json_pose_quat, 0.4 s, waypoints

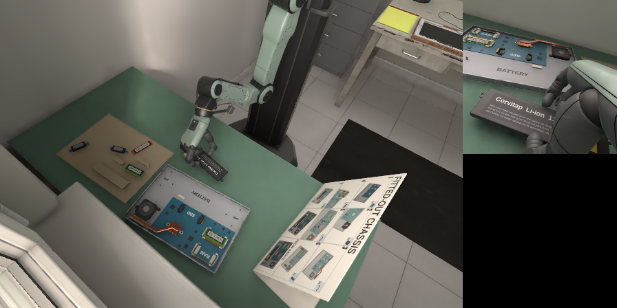R 560 -17 21, 12 37 -92, 98 -21 4, 29, tips 22 24 131, 22 89 132, 8 54 76, -13 51 68. Base. Camera 991 291 836, -52 -24 -82, -51 86 7
{"arm": {"position": [0.560, -0.017, 0.021], "rotation": [0.106, -0.760, -0.619, -0.165], "gripper": 0.029, "thumb": [0.022, 0.024, 0.131], "index": [0.022, 0.089, 0.132], "middle": [0.008, 0.054, 0.076], "ring": [-0.013, 0.051, 0.068]}, "base": [0.000, 0.000, 0.000]}

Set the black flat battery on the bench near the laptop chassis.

{"arm": {"position": [0.559, -0.016, 0.010], "rotation": [0.106, -0.761, -0.619, -0.166], "gripper": 0.014, "thumb": [0.023, 0.040, 0.126], "index": [0.024, 0.075, 0.127], "ring": [-0.013, 0.051, 0.069]}}
